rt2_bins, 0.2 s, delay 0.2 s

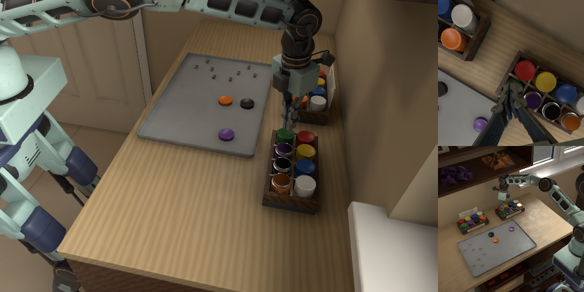R 729 89 102, 10 7 -99, 64 -77 1, 0. Base. Camera 613 -589 637, -7 72 -69, 99 12 3

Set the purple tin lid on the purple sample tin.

0 94 135 121 123 133 130 153 128 128 128
